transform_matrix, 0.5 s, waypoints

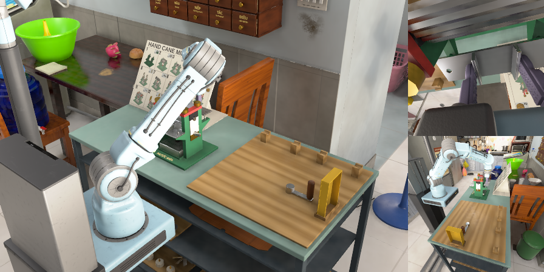R 570 130 168, 0 0 -100, 2 100 0, 51. Base. Camera -562 -893 955, 64 57 -52, 65 -76 -3
matrix: -1.000 0.017 0.002 0.570 0.017 1.000 -0.004 0.130 -0.002 -0.004 -1.000 0.168; gripper: 0.051
base: 0.000 0.000 0.000

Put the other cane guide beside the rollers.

matrix: -1.000 0.017 0.003 0.563 0.017 1.000 -0.003 0.131 -0.003 -0.003 -1.000 0.152; gripper: 0.042
base: 0.000 0.001 0.000
